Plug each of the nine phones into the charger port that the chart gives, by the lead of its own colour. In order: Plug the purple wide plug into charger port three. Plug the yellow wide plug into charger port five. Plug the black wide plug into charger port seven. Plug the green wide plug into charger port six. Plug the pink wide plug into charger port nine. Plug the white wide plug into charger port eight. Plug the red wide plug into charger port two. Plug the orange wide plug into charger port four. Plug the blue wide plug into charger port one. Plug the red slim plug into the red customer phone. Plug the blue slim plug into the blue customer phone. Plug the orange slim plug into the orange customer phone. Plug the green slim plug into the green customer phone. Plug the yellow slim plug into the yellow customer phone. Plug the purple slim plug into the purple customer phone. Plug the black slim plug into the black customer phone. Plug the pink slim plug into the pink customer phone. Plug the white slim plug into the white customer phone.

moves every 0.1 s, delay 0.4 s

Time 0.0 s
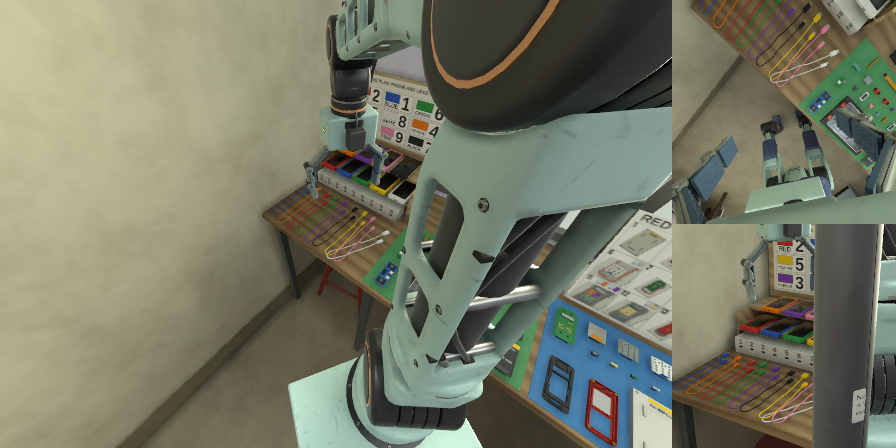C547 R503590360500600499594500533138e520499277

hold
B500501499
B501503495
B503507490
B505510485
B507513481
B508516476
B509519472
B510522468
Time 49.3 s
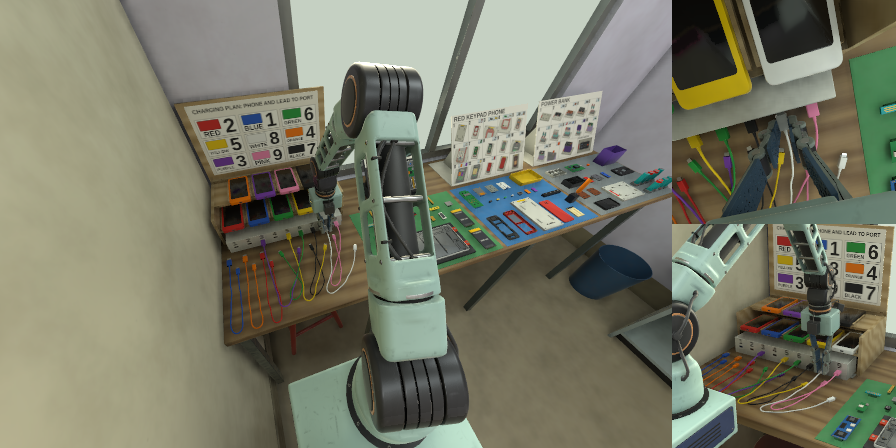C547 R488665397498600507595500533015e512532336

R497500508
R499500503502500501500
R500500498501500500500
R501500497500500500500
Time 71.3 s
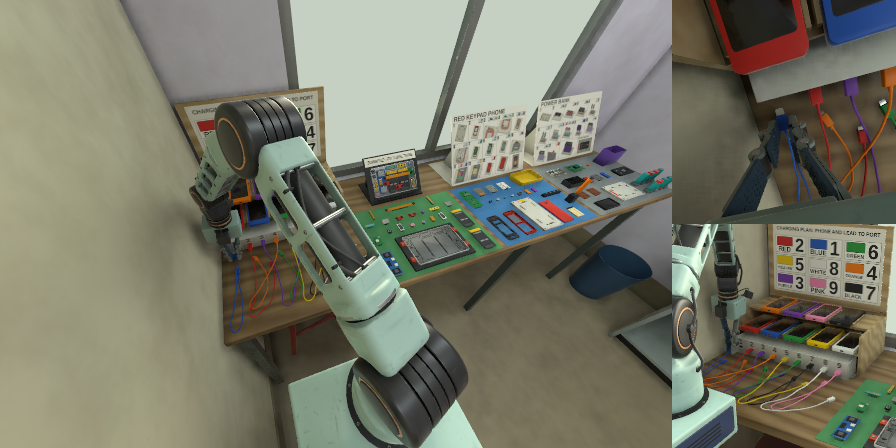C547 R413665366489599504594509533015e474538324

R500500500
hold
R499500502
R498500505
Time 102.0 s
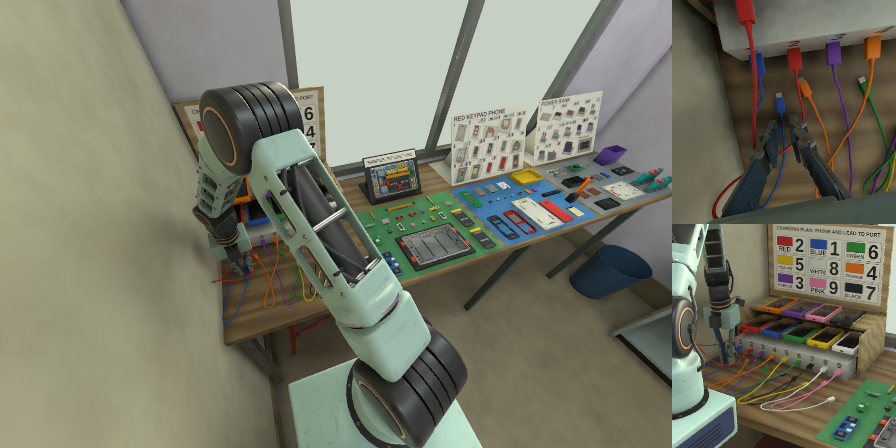C547 R424669355497600506589500545017e474532319

R498500506500504500500
R497500506500505500500
R497499505500505500500
R498500504500504500500
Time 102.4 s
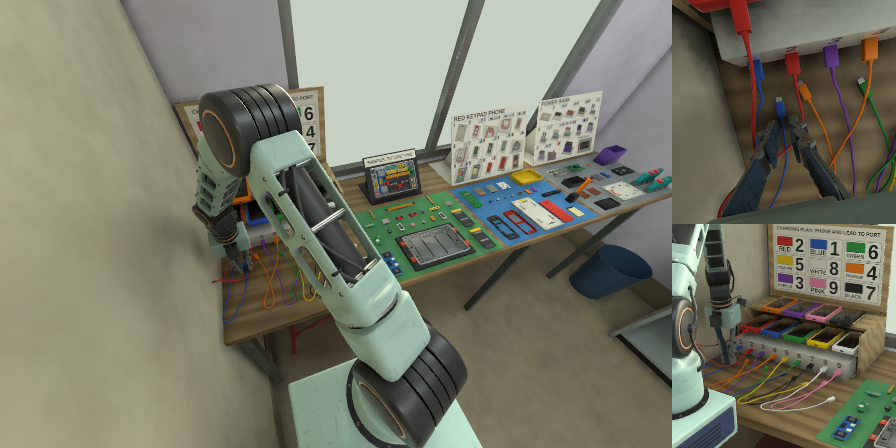C547 R423669357497600506591500541017e473533319

R498500505500504500500
R497501505500504500500
R498504503
R500507501
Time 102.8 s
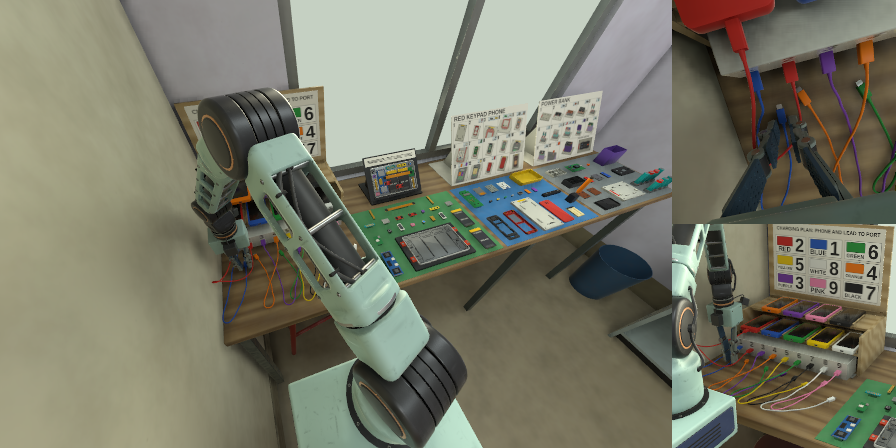C547 R422668359498600506594500534017e472535319

R500505500
hold
hold
hold
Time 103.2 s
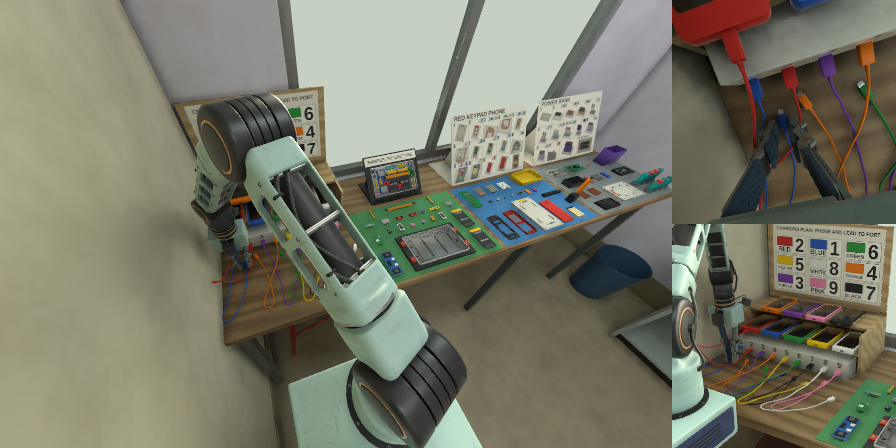C547 R421670361498600506595500530017e471536320

R500500500500500500492
R500500500500500500492
R500500500500500500493
R500500500500500500494
R500500500500500500494
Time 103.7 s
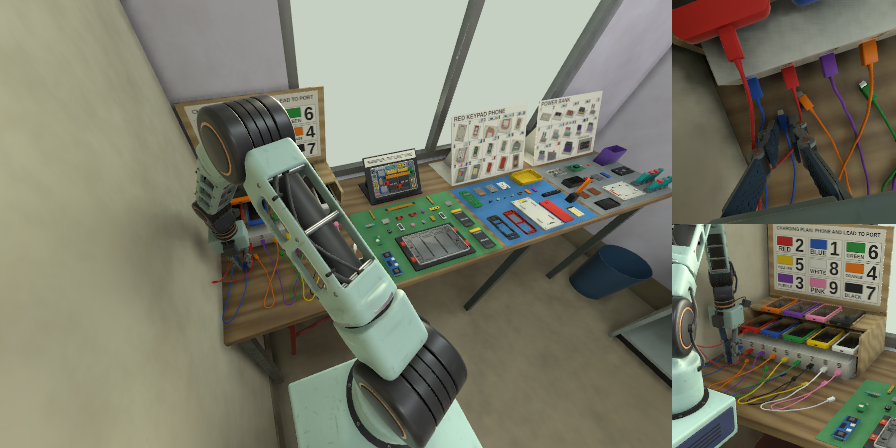C547 R421671361498600506595500530017e470537320

R500500500500500500494
hold
hold
R500488500
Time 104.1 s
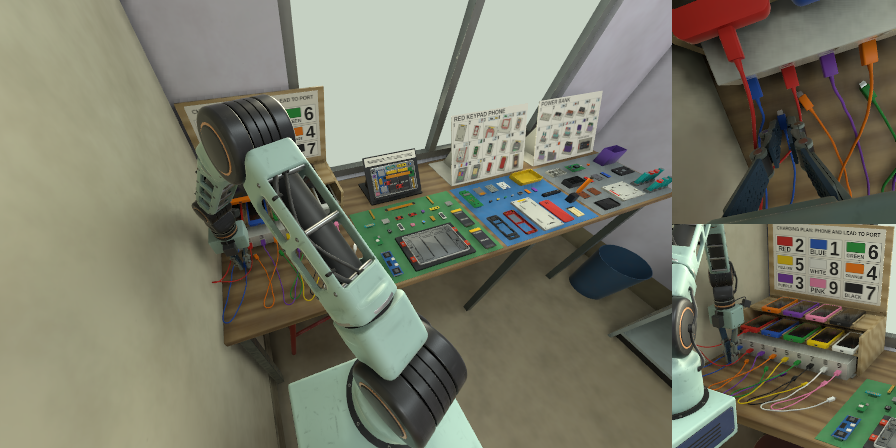C547 R421671361498600506595500530011e471537320

R500474500
R501461500
R501458500e517478491
R500465500
R502477503
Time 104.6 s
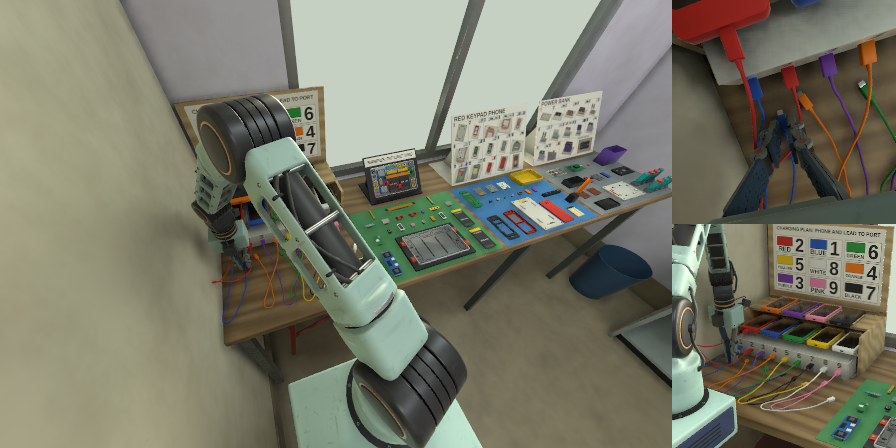C547 R421669361498600506595500530011e471536319

R505489509
R511498518
R518504529500499500500
R523506537500498500500
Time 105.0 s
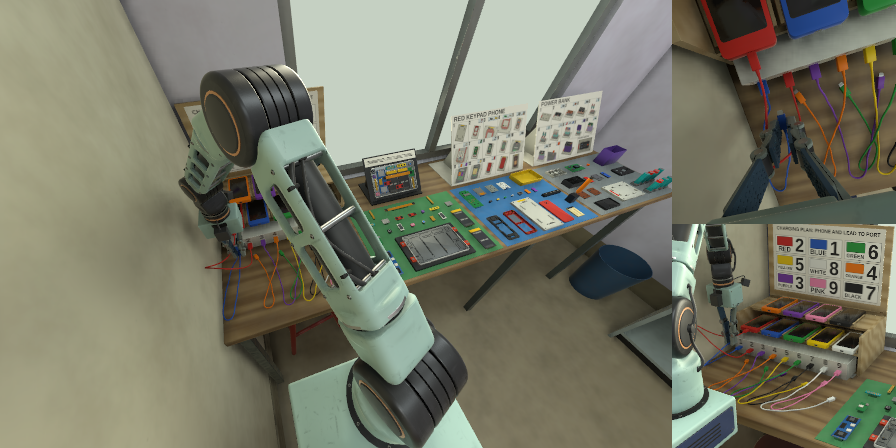C547 R421652361498600507595500531011e477527316

R522505535
R518505528501499500500
R510503520
R504502513
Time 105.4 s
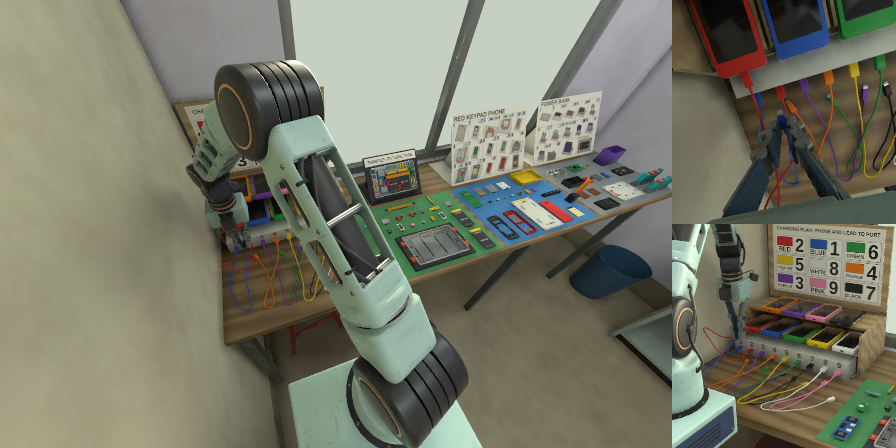C547 R426650369498600506595500531011e481527319

R500501506
hold
R500500500
hold
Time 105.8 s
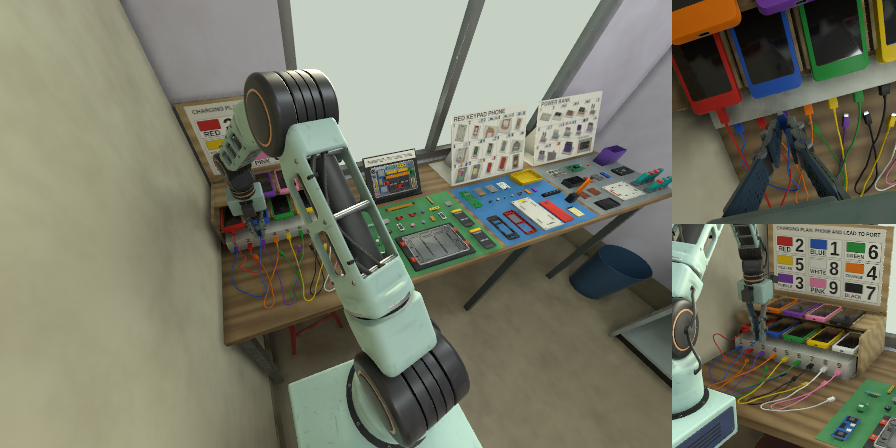C547 R433652380498600506594500533011e484531325

hold
hold
hold
hold
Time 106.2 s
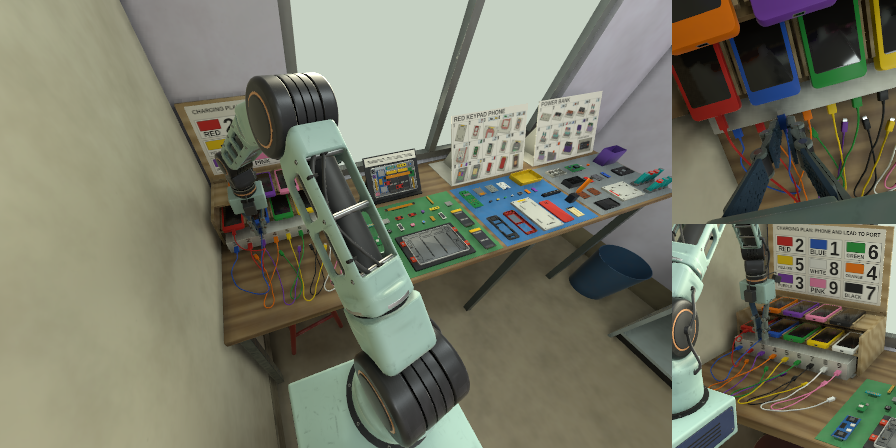C547 R433652383498600507594500533011e484532326

hold
hold
R499500503
R498500506
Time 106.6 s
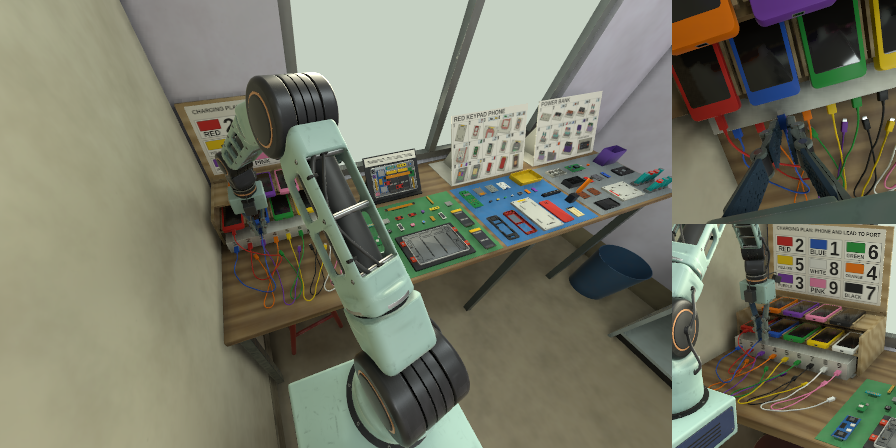C547 R433653383498600507594500533011e484532326

R497500507
R497500506
R497500507
R498500508
R497500510501500501500
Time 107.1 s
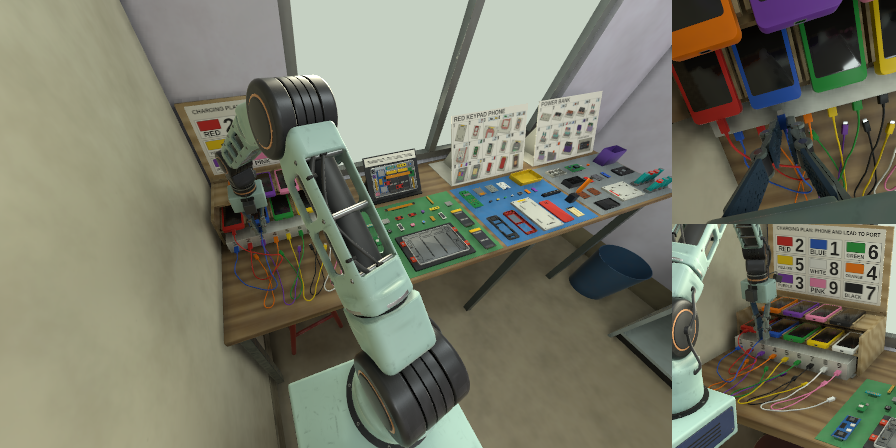C547 R433653385498600507594500533011e484533326

R497500511502500501500
hold
hold
R499500503501500500500
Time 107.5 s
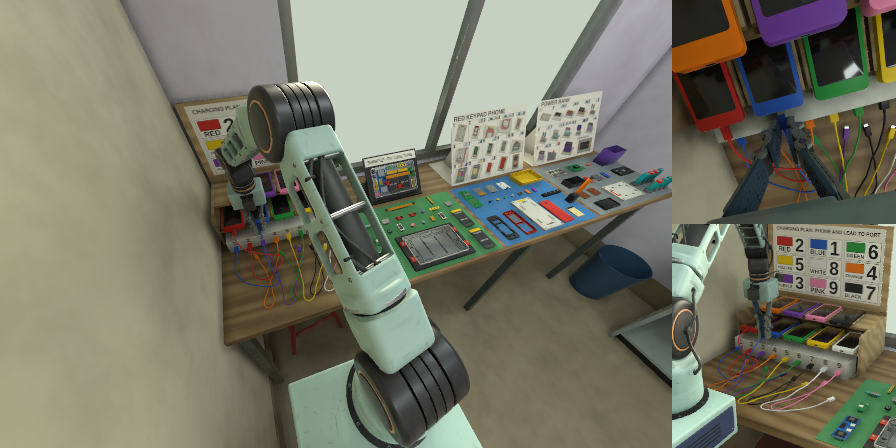C547 R432652387498600506594500533011e483535328

R500500500
R500500499
hold
hold
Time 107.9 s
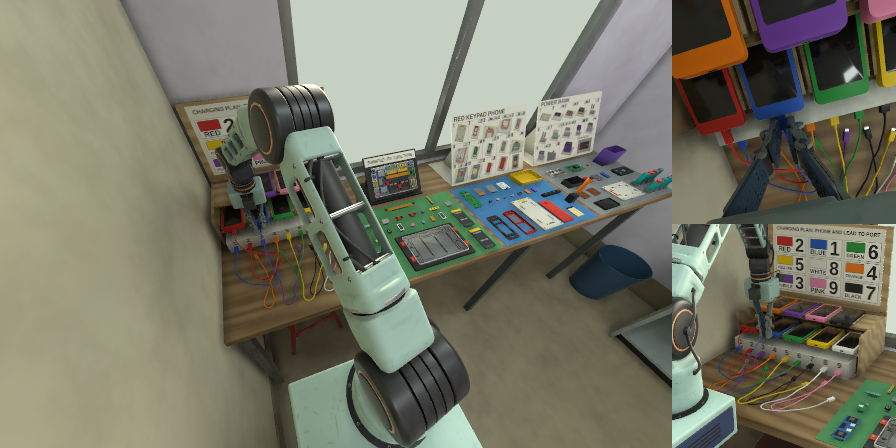C547 R431652389498600507594500533011e483536329

R500500500499500500510
R500500500499500500507
hold
hold
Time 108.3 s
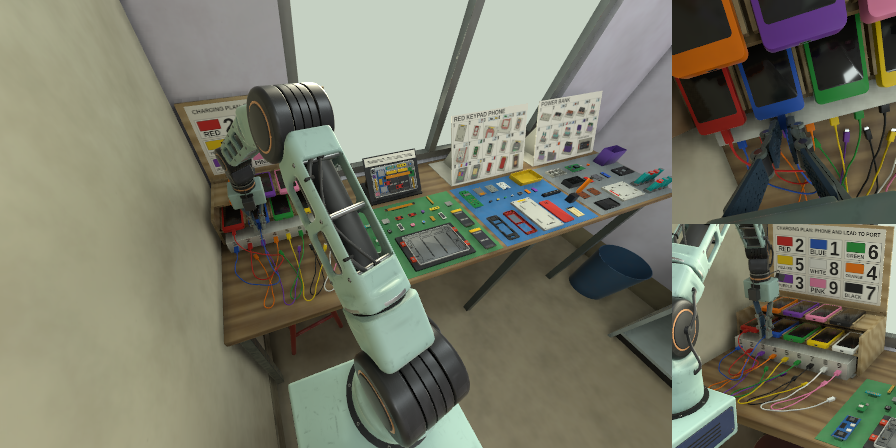C547 R431652388498600508594500533011e483535328

R500495500
R500486500
R500484497500499500500
R499491494500497500500
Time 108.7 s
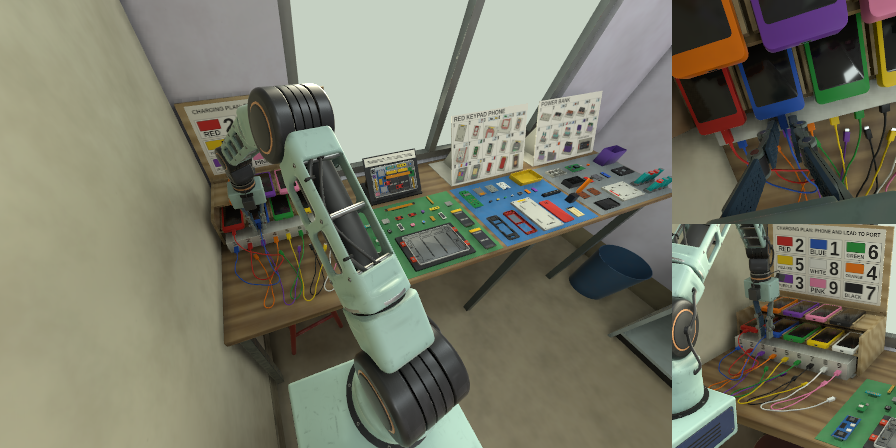C547 R431652388498600507594500533018e483536329

R498498488500493500500
R496501481500488500500
R494502474500484500500
R493502471500483500500
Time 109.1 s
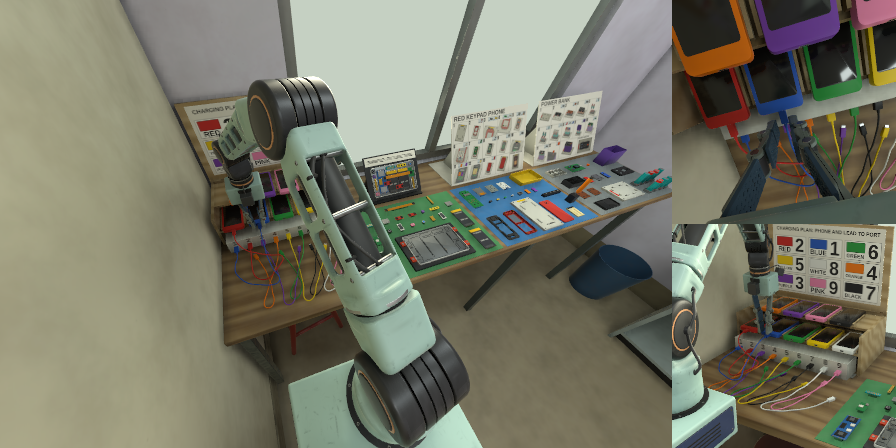C547 R431648387497600507594500534018e484533327

R494502474499485499500
R495502479499488499500
R497502487500493500500
R499501494500497500500
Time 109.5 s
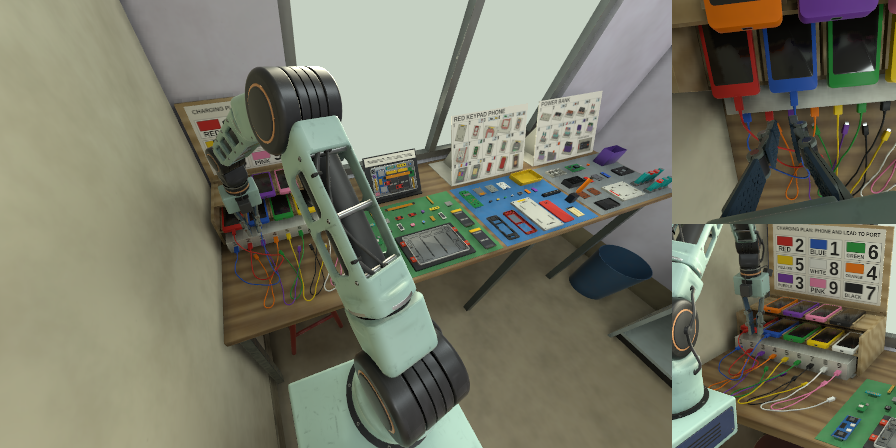C547 R430648380496600507587500549018e485530324

R500499499
hold
hold
R504502502500500500488
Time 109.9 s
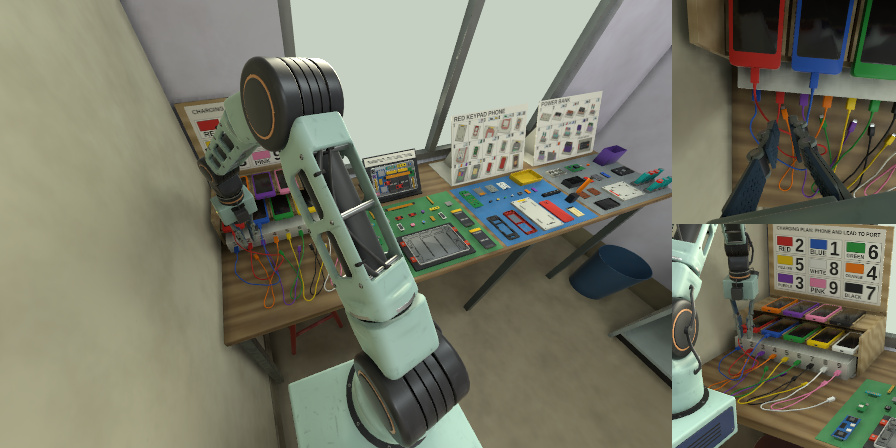C547 R428649371496600506577500564018e485527321

R508505504500501500500
R508510504
R505515503
R502523502
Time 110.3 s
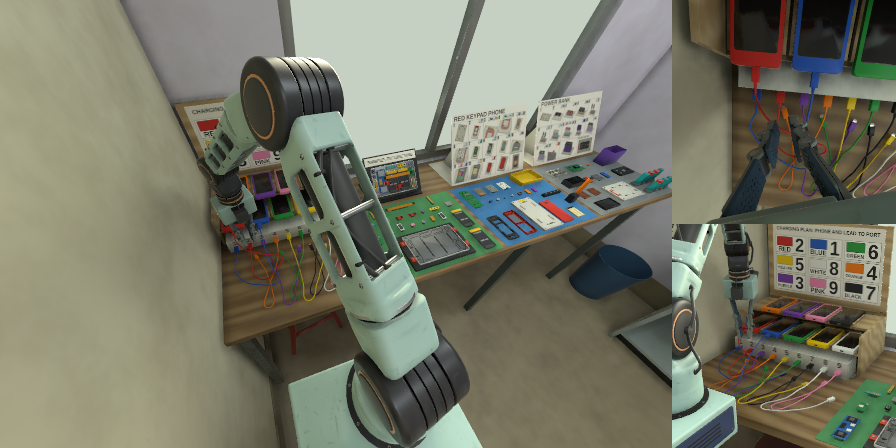C547 R428649370496600506577500564018e485527321

R501529500
R500530500
R500527500
R500519500
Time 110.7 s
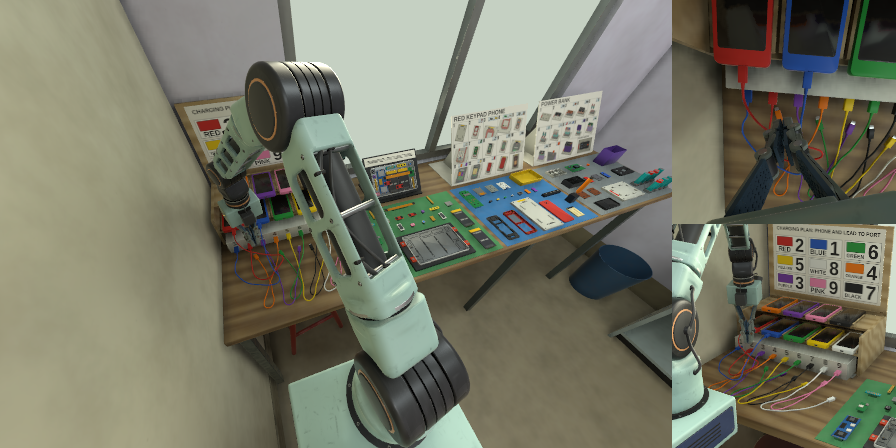C547 R431654372496600505577500564002e486528323

R500511499500500500515
R499504496
R499501492
R499500490
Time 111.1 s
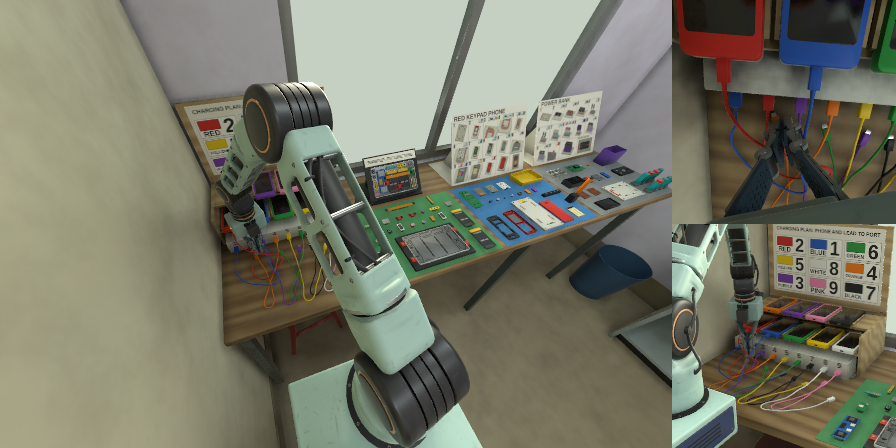C547 R431666372496600505577500564002e482535327

R499500491
R500500495
hold
hold
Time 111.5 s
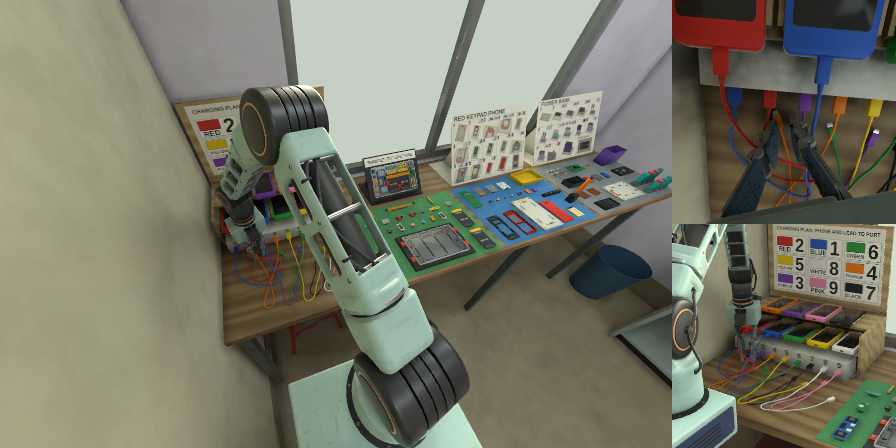C547 R431668370496600505577500563017e481536327

hold
R498500501500498500500
R497501501500497500500
R498505501500498500500
R499509500
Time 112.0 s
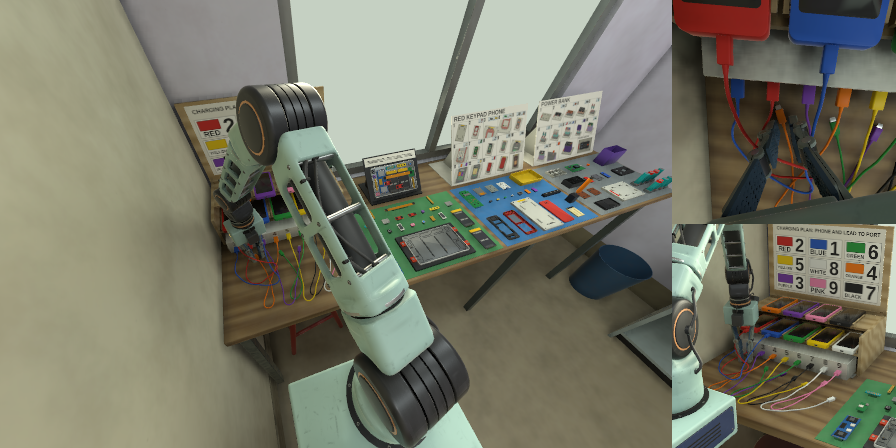C547 R430668368496600505577500564017e481535326

R499507500
hold
hold
hold
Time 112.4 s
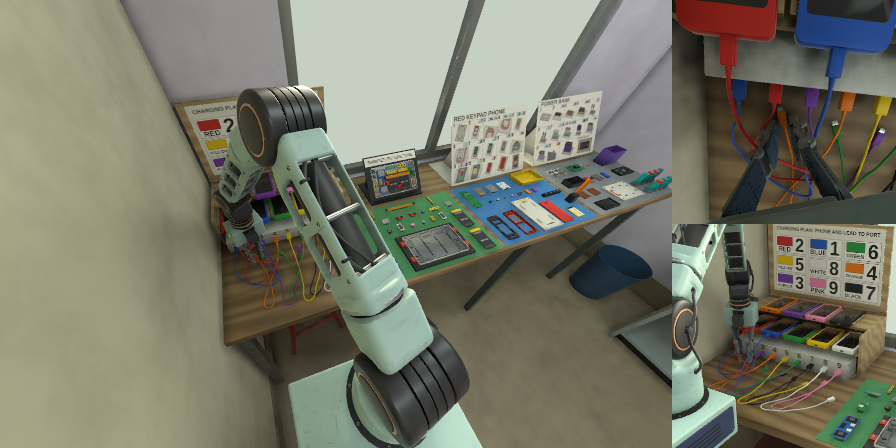C547 R430669368496600505575500566017e480536327

R501500500500499500483
hold
R500500500
hold
hold
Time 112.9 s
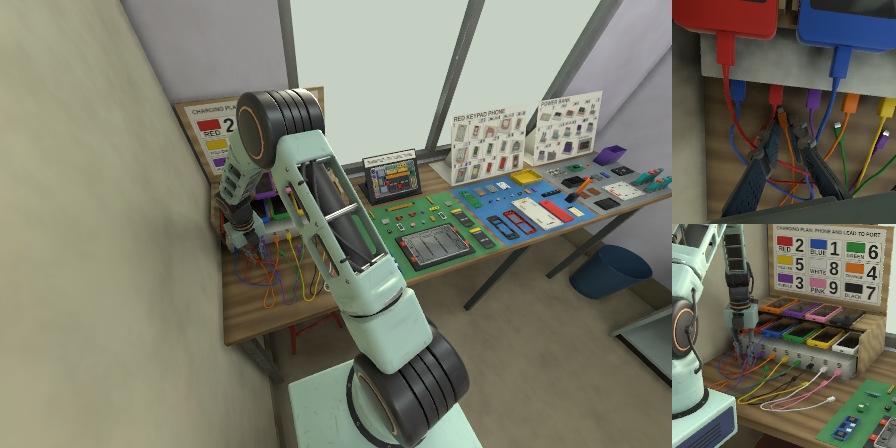C547 R430671368496600505575500566017e480537327

hold
hold
hold
hold
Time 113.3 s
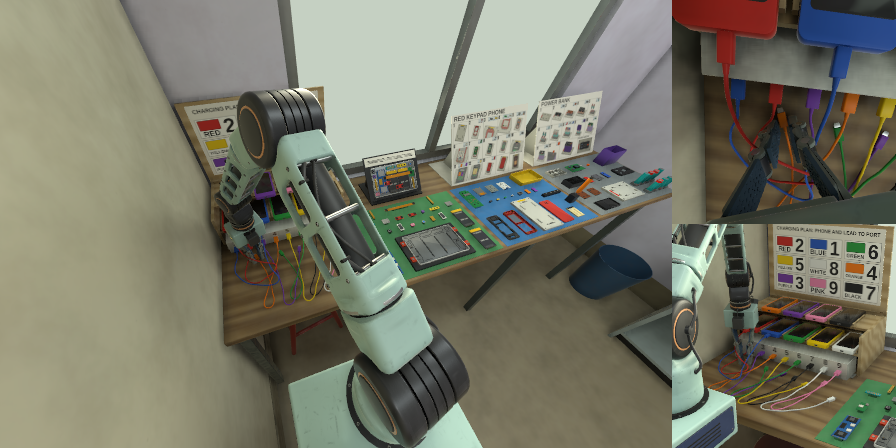C547 R430671368496600505575500566012e480537327

hold
R503496504
R505490507
R504484507
R502478504
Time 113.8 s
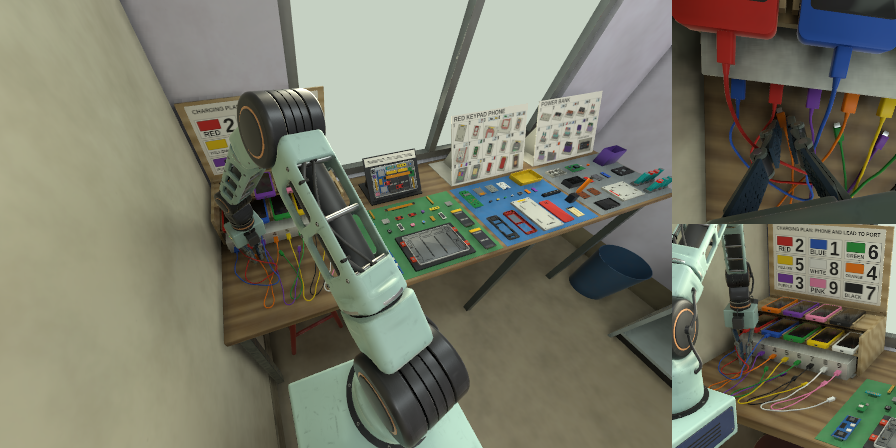C547 R430671368496600505575500566011e480537327

R501467501
R500460501500501500500e515481490
R499465504499502500500
R495476509499504500500
